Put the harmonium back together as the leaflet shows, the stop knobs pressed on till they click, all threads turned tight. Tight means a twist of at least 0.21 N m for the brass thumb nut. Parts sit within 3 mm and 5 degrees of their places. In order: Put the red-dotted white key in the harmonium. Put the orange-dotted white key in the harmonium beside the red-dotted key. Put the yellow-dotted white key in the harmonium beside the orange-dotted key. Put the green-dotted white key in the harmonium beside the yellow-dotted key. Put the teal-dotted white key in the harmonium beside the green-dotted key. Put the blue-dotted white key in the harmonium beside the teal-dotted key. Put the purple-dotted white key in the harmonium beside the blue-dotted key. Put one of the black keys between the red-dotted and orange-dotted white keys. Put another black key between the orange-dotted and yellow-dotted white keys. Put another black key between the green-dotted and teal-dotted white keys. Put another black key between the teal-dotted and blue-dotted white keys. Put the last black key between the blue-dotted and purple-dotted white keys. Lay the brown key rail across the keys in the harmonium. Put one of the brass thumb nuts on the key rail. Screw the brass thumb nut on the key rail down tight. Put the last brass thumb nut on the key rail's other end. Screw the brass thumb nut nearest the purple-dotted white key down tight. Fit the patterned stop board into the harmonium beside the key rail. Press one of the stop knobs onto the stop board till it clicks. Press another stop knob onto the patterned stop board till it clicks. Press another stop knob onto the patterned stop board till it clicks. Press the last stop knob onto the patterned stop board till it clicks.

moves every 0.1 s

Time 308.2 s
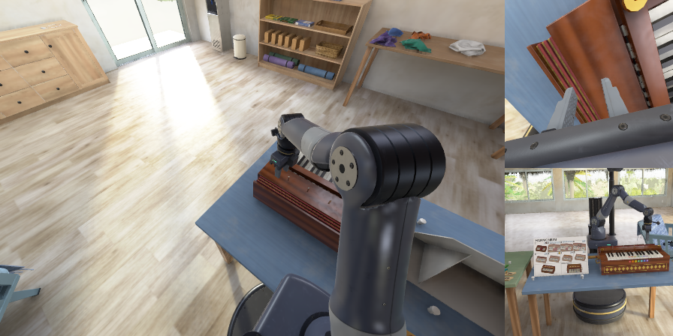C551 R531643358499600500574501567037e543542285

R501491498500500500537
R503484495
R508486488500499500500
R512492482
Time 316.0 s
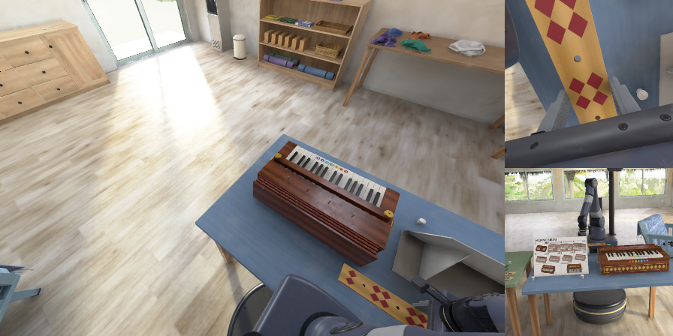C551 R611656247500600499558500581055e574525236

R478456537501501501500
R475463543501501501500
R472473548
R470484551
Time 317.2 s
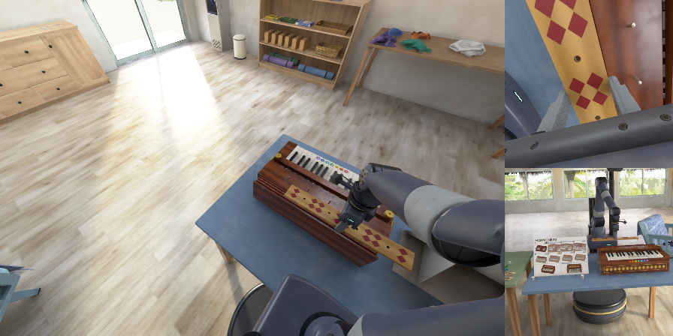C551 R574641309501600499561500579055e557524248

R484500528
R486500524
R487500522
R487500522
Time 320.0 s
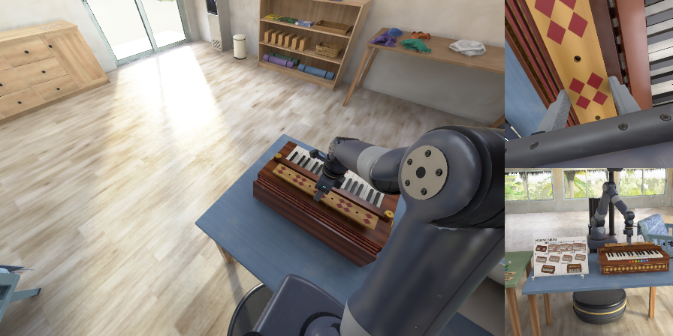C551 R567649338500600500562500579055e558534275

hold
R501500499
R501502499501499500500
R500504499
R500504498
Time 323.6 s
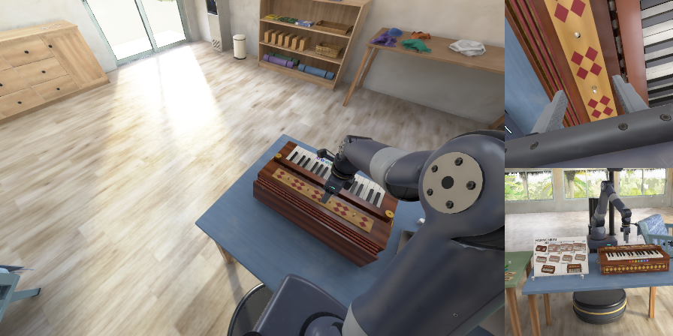C551 R572643333500600500561500579066e559531268

R522495477
R523497477
R523498477
R523499477
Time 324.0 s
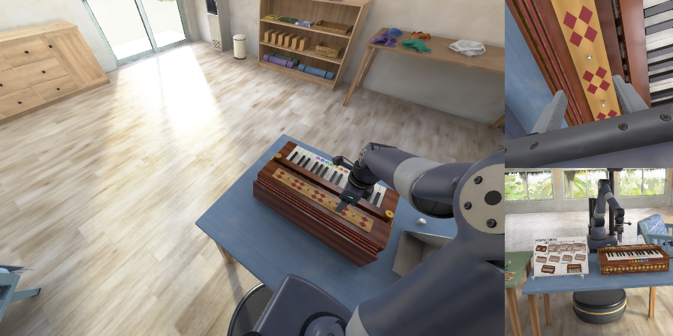C551 R582642323499600501561500579066e562528261

R524499474
R529500470
R535500465
R541500459
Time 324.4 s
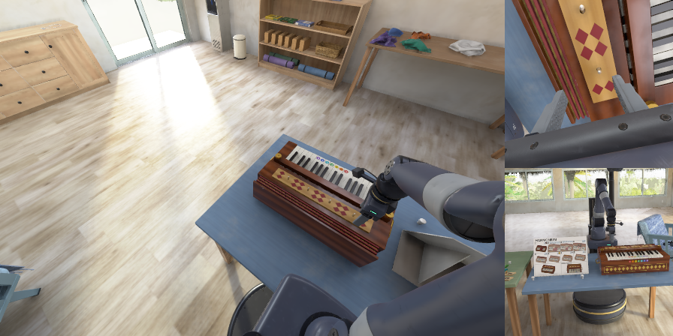C551 R594642311499600501561500579066e565527255

R543499456
R543500456
R544500455
R544499456
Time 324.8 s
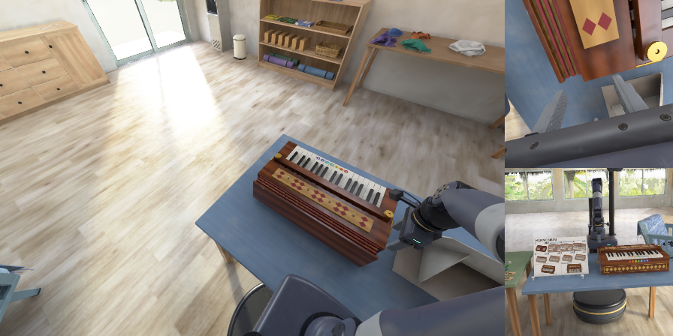C551 R613642292499600501561500579066e569526248

R544500456499501499500
R543502456
R542507457
R542514458
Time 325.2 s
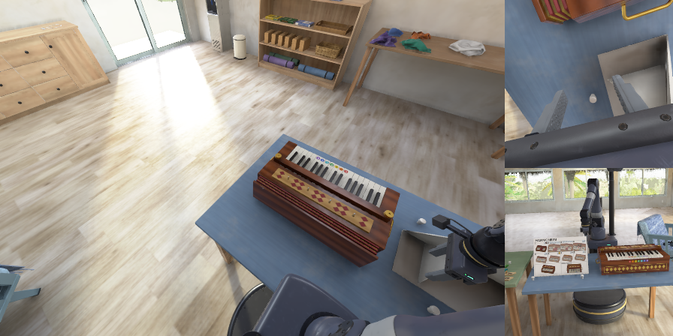C551 R631643274499600501562500579066e577527243

R539523462
R534532467
R530539472
R524543476
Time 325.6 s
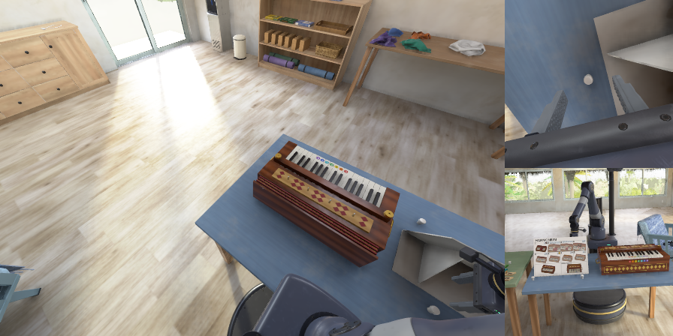C551 R646656259499600501562500579066e593533242

R519541481
R515535486
R511526490
R507519493500501499500
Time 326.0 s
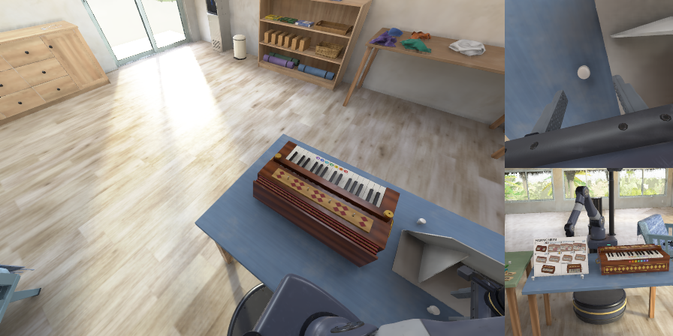C551 R653671252499600500562500579066e607542242

R504514496
R502507498
hold
hold
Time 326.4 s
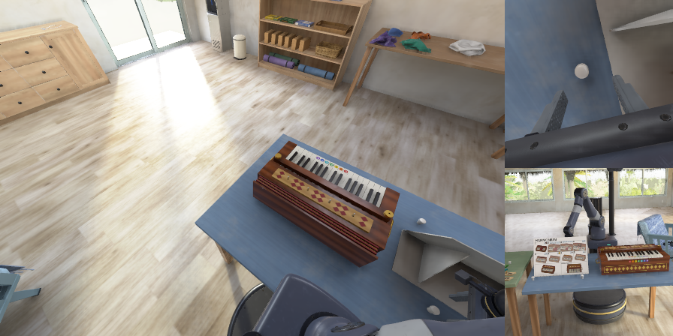C551 R654675251500600500562500578066e610544242

R499499500
hold
hold
R499500501
R498500501
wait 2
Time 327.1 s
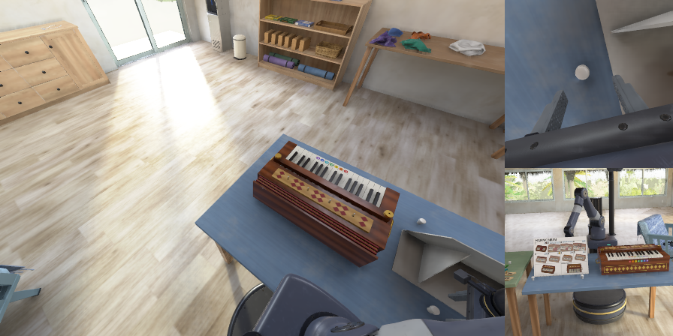C551 R653675252500600500562500578066e609544242

hold
R496506500500499500478
R492513500
R492518499
R493520499
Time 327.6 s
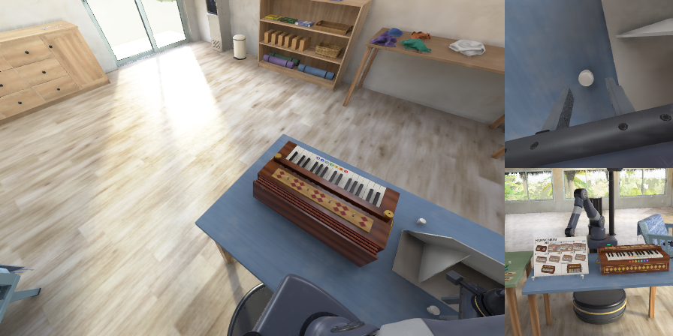C551 R651680251500600500562500579044e612546243

R496518500
R499513500
R500511500
R500510500
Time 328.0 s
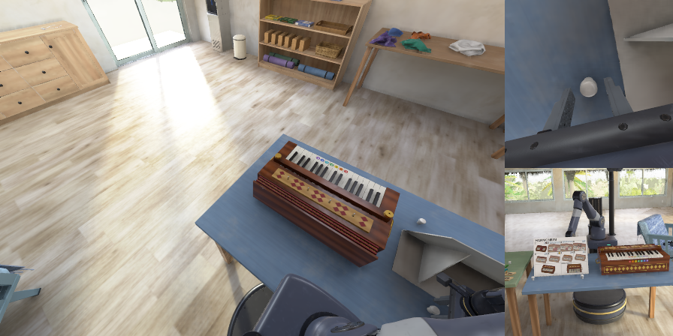C551 R650686251500600500562500579044e616551244

R499506500
hold
hold
R500499500500499500460
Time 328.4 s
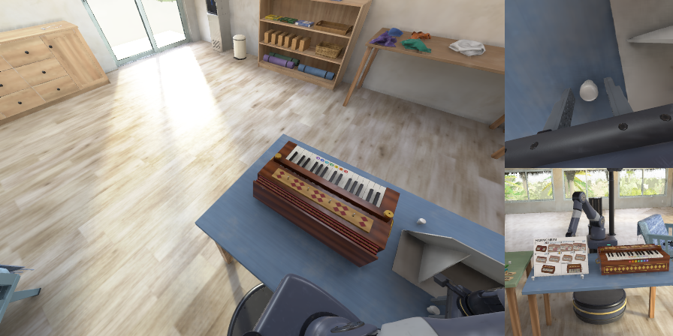C551 R650688251500600500562500579044e617552244

R500499500500499500460
R500500500500500500460
hold
hold
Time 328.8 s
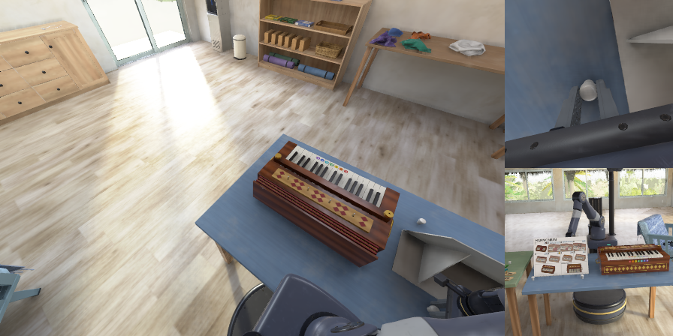C551 R650688252500600500561500579023e617552244

hold
R499498499
R499491499
R499482500
R499474501500498500500
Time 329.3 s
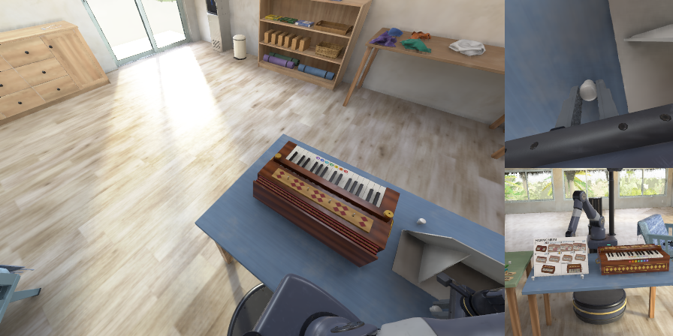C551 R650684251500600500561500579022e614549243

R498469502500496500500
R495465504500493500500
R493463507500491500500
R492454509500487500500
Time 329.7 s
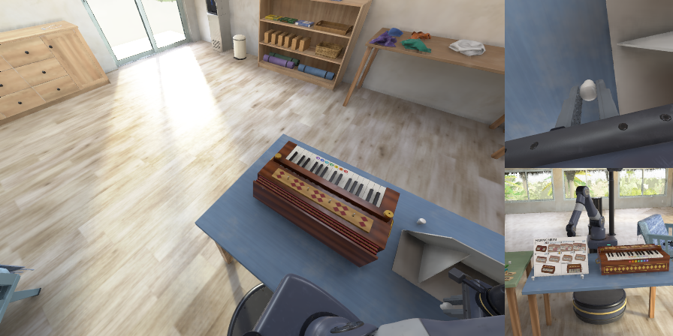C551 R649670253501600500553499585022e603540242

R490448511500485501500
R486445516500483501500
R481449522500482500500
R474457530500481500500
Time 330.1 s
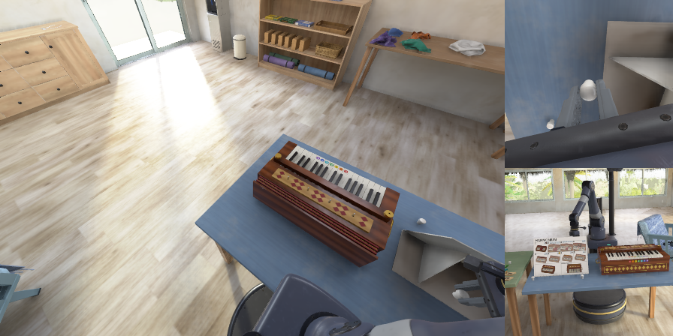C551 R643647260501600500531500595022e585529241

R468468537500481501500
R464481543500482501500
R463492546500484501500
R462498547500486500500
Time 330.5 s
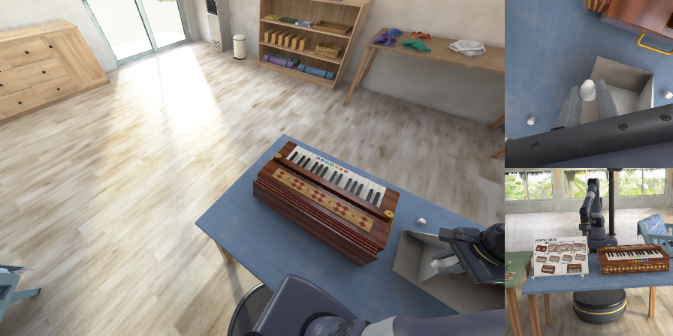C551 R628638278500600499505501600022e573525243

R462500546501486500500
R464500544501487501500
R469501538501489501500
R475501530501491501500
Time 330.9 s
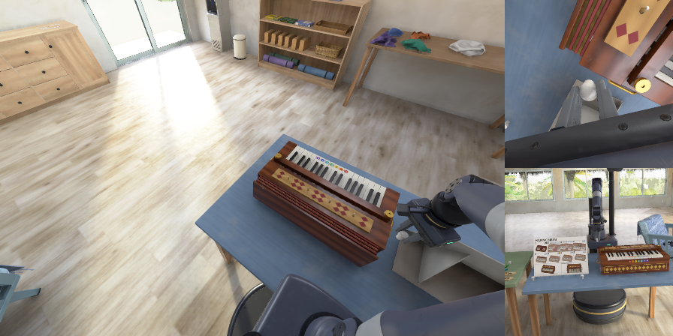C551 R613637296500600500485500599022e568525248

R480501524500493500500
R483501521500494500500
R485501519501495501500
R485500518501495501500
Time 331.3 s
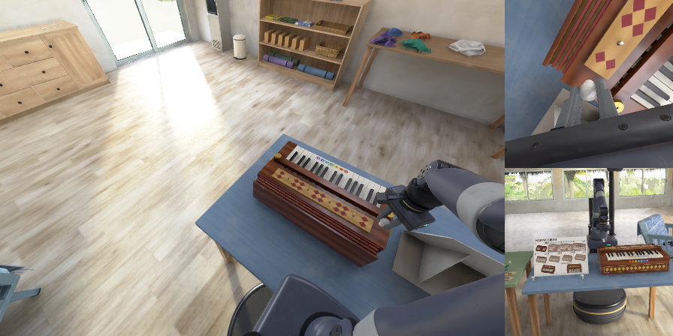C551 R605638306500600500476500597022e567526252

R484500519500494500500
R484501519500494500500
R485502518500494500500
R487506515500494500500
